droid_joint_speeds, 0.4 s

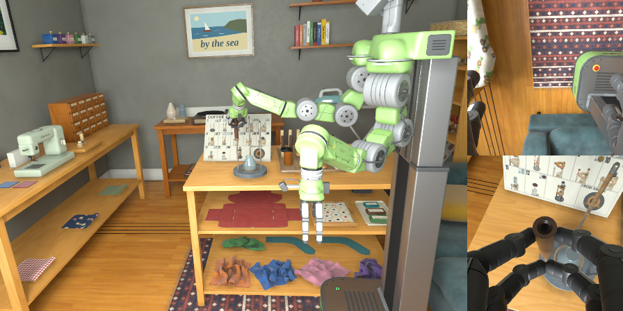R joints -2 22 65 26 98 119 -68, 650 -347 294, 21 -65 -73, -95 -31 0, 14, tips 19 -14 146, 18 16 146, -18 6 143, -18 -6 143. L joints 48 -25 85 58 72 -162 114, 325 475 174, 1 0 -100, 0 -100 0, 126, tips 18 74 147, 18 -74 147, -18 -74 147, -18 74 147. Torso joints 710. Base. Camera 394 1386 685, 15 -94 -31, -99 -14 -5

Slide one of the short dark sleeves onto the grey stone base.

[0.00, -0.16, -0.36, 0.16, 0.22, -0.40, 0.45, 1.00, 0.000, 0.000, 0.000, 0.000, 0.000, 0.000, 0.000, 0.000, 0.000, 0.000, 0.000, 0.000, 0.00, 0.00, 0.00, 0.00, 0.00, 0.00, 0.00, 0.00, 0.000, 0.000, 0.000, 0.000, 0.000, 0.000, 0.000, 0.000, 0.000, 0.000, 0.000, 0.000, 0.000, 0.000, 0.000, 0.000]
